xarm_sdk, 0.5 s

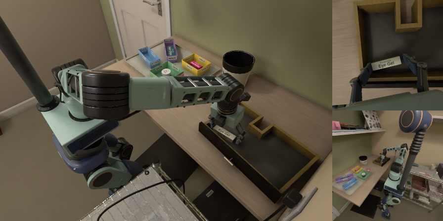R 392 -400 31, 21 2 -98, 10 -100 0, 103. Base. Camera -81 -650 712, 41 54 -73, 75 -65 -7
arm.set_servo_cartesian([392.3, -400.5, 30.9, 180.0, -12.2, 5.6])
arm.set_gripper_position(632)
base.move(0.0, 0.0, 0.0)

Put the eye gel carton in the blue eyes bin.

arm.set_servo_cartesian([392.3, -400.8, 30.8, 180.0, -12.2, 6.1])
arm.set_gripper_position(540)
base.move(0.0, -0.1, 0.0)
